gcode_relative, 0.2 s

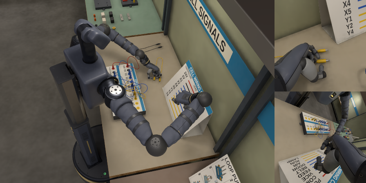R 387 -391 291, 24 12 -96, -40 92 1, 13, tips 18 27 107, 18 67 107, 7 43 74, -10 40 66, -22 39 60. L 525 47 -3, -21 -41 -89, -89 45 0, 13, tips 17 -27 106, 17 -66 108, 7 -44 74, -10 -40 66, -21 -39 60. Base. Camera -223 -896 1385, 33 52 -79, 85 -52 1

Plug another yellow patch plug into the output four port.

T2 G91 G1 X-0.1 Y0.4 Z-0.3 A0.0 B0.0 C0.0 S7.7
T2 M100 (thumb) 0.7 -4.0 -0.1
T2 M100 (index) 0.3 5.0 -0.3
